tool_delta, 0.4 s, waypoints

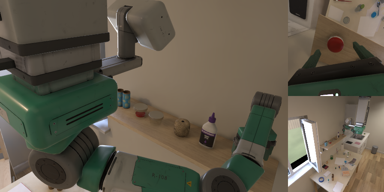R 416 517 560, 7 100 2, -100 7 2, 104. Base. Camera 606, 2 45 89, 100 -5 0

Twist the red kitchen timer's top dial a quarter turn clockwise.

R512533438530488500505
